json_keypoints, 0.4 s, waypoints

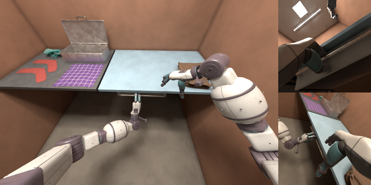R 622 -187 971, 1 0 -100, 70 71 1, 119, tips 21 -14 152, 30 130 154, 5 130 155. L 738 38 761, 100 0 7, 7 0 -100, 30, tips 21 -31 154, 30 -81 154, 5 -81 154. Base. Head 3 49. Camera 207 4 1406, 66 3 -75, 5 -100 0
{"right": {"points": [620.4, -187.0, 1091.4, 573.0, -236.2, 970.8, 670.3, -136.9, 972.1], "thumb": [21.1, -13.8, 151.8], "index": [29.9, 129.7, 153.5], "middle": [5.4, 129.7, 154.5]}, "left": {"points": [618.7, 37.6, 752.8, 740.1, 37.9, 735.8, 736.8, 37.7, 785.9], "thumb": [21.4, -30.6, 154.2], "index": [29.6, -81.1, 154.4], "middle": [5.5, -81.4, 154.2]}, "base": [0.0, 0.0, 0.000], "head": [0.048, 0.851]}

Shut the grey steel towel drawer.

{"right": {"points": [620.9, -186.8, 1091.2, 573.6, -235.9, 970.5, 670.6, -136.9, 971.8], "thumb": [21.0, -13.4, 152.3], "index": [29.7, 129.4, 153.7], "middle": [5.5, 129.3, 154.4]}, "left": {"points": [603.8, 38.2, 753.7, 725.2, 39.3, 738.5, 721.8, 39.1, 785.9], "thumb": [21.1, -32.9, 153.6], "index": [29.6, -81.0, 154.4], "middle": [5.5, -81.4, 154.6]}, "base": [-0.6, -0.1, 0.000]}
